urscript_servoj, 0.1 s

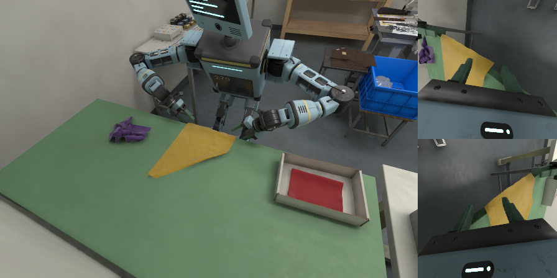R joints 110 64 -92 126 104 -45 -130, 411 -141 8, 0 69 -72, -1 72 69, 64. L joints 106 66 -87 124 107 -49 -134, 414 156 10, -1 -69 -72, 0 72 -69, 64. Torso joints 332. Base. Camera 1111 340 751, -60 -31 -73, -41 91 -5
servoj([1.9129, 1.1251, -1.6083, 2.1959, 1.8186, -0.7884, -2.2776]) # right
rq_move(107) # right
servoj([1.8433, 1.1556, -1.5164, 2.1687, 1.8688, -0.8489, -2.3436]) # left
rq_move(106) # left
set_torso([0.332])
set_base([0.000, 0.000, 0.0000])

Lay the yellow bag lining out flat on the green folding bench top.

servoj([1.8836, 1.0692, -1.6183, 2.1697, 1.7785, -0.7528, -2.2497]) # right
rq_move(130) # right
servoj([1.8179, 1.0959, -1.5282, 2.1465, 1.8206, -0.8138, -2.3080]) # left
rq_move(129) # left
set_base([0.000, 0.000, 0.0002])
